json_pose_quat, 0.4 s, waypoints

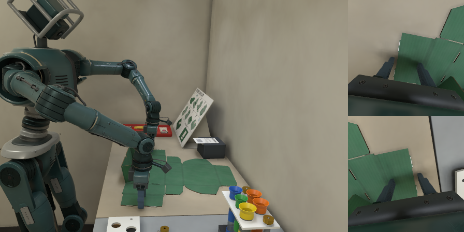R 487 -285 867, 0 6 -100, 5 -100 -6, 60. L 461 214 870, -1 -8 -100, 5 -100 8, 61. Base. Camera 617 -1209 1403, -3 97 -24, 100 5 5
{"right": {"position": [0.487, -0.285, 0.867], "rotation": [0.032, -0.999, -0.027, 0.001], "gripper": 0.060}, "left": {"position": [0.461, 0.214, 0.870], "rotation": [0.040, 0.999, 0.024, -0.004], "gripper": 0.061}, "base": [0.000, 0.000, 0.000]}

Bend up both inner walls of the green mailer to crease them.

{"right": {"position": [0.487, -0.285, 0.860], "rotation": [0.032, -0.999, -0.025, 0.000]}, "left": {"position": [0.461, 0.214, 0.863], "rotation": [0.040, 0.999, 0.028, -0.004]}}
